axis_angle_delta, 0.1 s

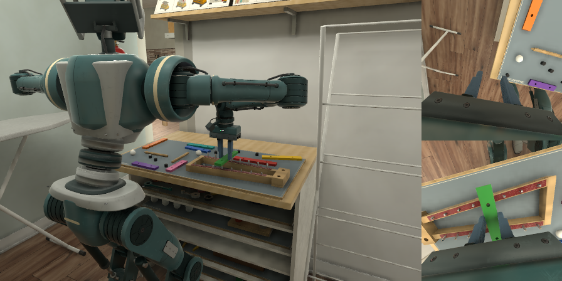R 338 -228 84, 0 0 -100, 1 100 0, 27. L 319 361 160, 1 0 -100, 0 -100 0, 40. Base. Camera -611 -674 460, 84 45 -29, 47 -88 -2

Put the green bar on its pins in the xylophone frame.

right position: 0.1 0.0 -0.6; rotation: -0.27 -0.74 -0.62 0.1; gripper: 1.8
left position: 0.0 0.0 0.0
base: 0.0 0.0 0.0
